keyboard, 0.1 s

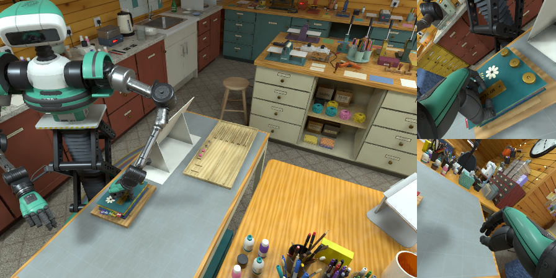R -561 849 579, 28 91 -30, 65 -41 -63, 4, tips 15 37 124, 23 56 126, 6 56 126, -10 40 66, -21 39 60. L -351 916 763, 1 100 -1, 92 -2 -40, 13, tips 18 -27 107, 18 -65 108, 6 -45 64, -10 -42 57, -22 -41 52. Base. Camera 977, 1 61 79, 100 -1 0

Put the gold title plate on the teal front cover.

L> x4
